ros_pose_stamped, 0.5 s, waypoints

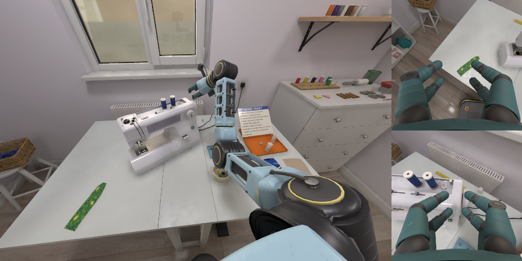R 649 -404 1085, 76 11 -64, 15 -99 0, 26, tips 19 -21 131, 19 21 131, -19 17 132, -19 -16 131. L 474 291 1079, 64 5 -77, 9 -100 0, 51, tips 19 34 131, 19 -33 131, -19 -33 131, -19 33 131. Base. Head -34 40. Camera 124 -48 1373, 63 -43 -65, -57 -82 0
right_pose: {position: {x: 0.6495, y: -0.4042, z: 1.0854}, orientation: {x: -0.904, y: -0.067, z: -0.421, w: 0.029}}
right_gripper: {position: 0.0264}
right_thumb: {thumb_x: 0.0185, thumb_y: -0.0214, thumb_z: 0.1311}
right_index: {index_x: 0.0186, index_y: 0.0212, index_z: 0.1308}
right_middle: {middle_x: -0.0186, middle_y: 0.0171, middle_z: 0.1318}
right_ring: {ring_x: -0.0186, ring_y: -0.0156, ring_z: 0.1312}
left_pose: {position: {x: 0.4736, y: 0.2906, z: 1.0793}, orientation: {x: -0.939, y: -0.041, z: -0.341, w: 0.014}}
left_gripper: {position: 0.0508}
left_thumb: {thumb_x: 0.0190, thumb_y: 0.0336, thumb_z: 0.1309}
left_index: {index_x: 0.0186, index_y: -0.0334, index_z: 0.1309}
left_middle: {middle_x: -0.0186, middle_y: -0.0333, middle_z: 0.1309}
left_ring: {ring_x: -0.0186, ring_y: 0.0334, ring_z: 0.1311}
base: {forward: 0.0000, left: 0.0000, turn_left: 0.000}
head: {pan: -0.601, tilt: 0.701}

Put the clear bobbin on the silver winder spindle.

right_pose: {position: {x: 0.7110, y: -0.3581, z: 1.0710}, orientation: {x: -0.885, y: -0.195, z: -0.413, w: 0.094}}
right_gripper: {position: 0.0261}
right_index: {index_x: 0.0186, index_y: 0.0216, index_z: 0.1312}
right_middle: {middle_x: -0.0186, middle_y: 0.0138, middle_z: 0.1304}
right_ring: {ring_x: -0.0186, ring_y: -0.0131, ring_z: 0.1305}
left_pose: {position: {x: 0.4736, y: 0.2904, z: 1.0794}, orientation: {x: -0.940, y: -0.040, z: -0.339, w: 0.016}}
left_gripper: {position: 0.0515}
left_thumb: {thumb_x: 0.0190, thumb_y: 0.0340, thumb_z: 0.1310}
left_index: {index_x: 0.0186, index_y: -0.0341, index_z: 0.1313}
left_middle: {middle_x: -0.0186, middle_y: -0.0337, middle_z: 0.1312}
left_ring: {ring_x: -0.0186, ring_y: 0.0335, ring_z: 0.1313}
base: {forward: -0.0001, left: -0.0003, turn_left: -0.001}
